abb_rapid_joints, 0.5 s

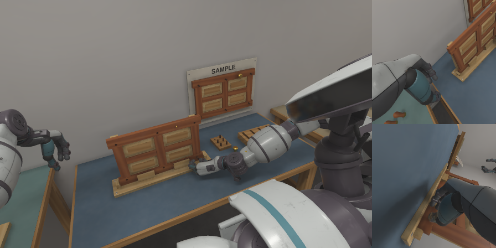R joints 109 35 -116 111 -22 -41 27, 767 39 849, 95 0 -32, -2 100 -8, 20, tips 21 38 153, 33 77 155, 9 78 154. L joints 135 83 -94 89 99 -67 -12, 700 619 1134, 0 0 -100, -96 29 0, 37, tips 22 -29 153, 33 -86 155, 9 -86 155. Torso joints 429. Base. Camera -65 369 1610, 82 -28 -50, -37 -93 -9
T_ROB_R: MoveAbsJ [109.1,34.9,-115.8,110.7,-21.8,-40.7,26.9], vmax, fine, tool0;
T_ROB_R: g_MoveTo 19.6;
T_ROB_R: Set_thumb [21.3,37.8,153.4];
T_ROB_R: Set_index [33.5,77.4,154.7];
T_ROB_R: Set_middle [8.8,78.1,154.3];
T_ROB_L: MoveAbsJ [135.3,83.0,-94.1,88.9,98.9,-66.9,-11.6], vmax, fine, tool0;
T_ROB_L: g_MoveTo 36.7;
T_ROB_L: Set_thumb [21.9,-29.0,153.2];
T_ROB_L: Set_index [33.4,-86.1,154.5];
T_ROB_L: Set_middle [8.8,-86.2,154.8];
Set_torso [429.0];
Set_base [0.0,0.0,0.0];

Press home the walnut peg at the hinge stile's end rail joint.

T_ROB_R: MoveAbsJ [108.9,34.4,-115.1,110.0,-20.1,-40.7,27.7], vmax, fine, tool0;
T_ROB_R: g_MoveTo 19.5;
T_ROB_R: Set_thumb [21.4,37.8,153.5];
T_ROB_R: Set_index [33.4,77.5,154.7];
T_ROB_R: Set_middle [8.8,78.0,154.3];
T_ROB_L: g_MoveTo 37.0;
T_ROB_L: Set_thumb [21.7,-28.5,153.2];
T_ROB_L: Set_index [33.2,-86.7,154.6];
T_ROB_L: Set_middle [8.8,-86.2,154.7];
Set_base [0.0,0.1,0.0];
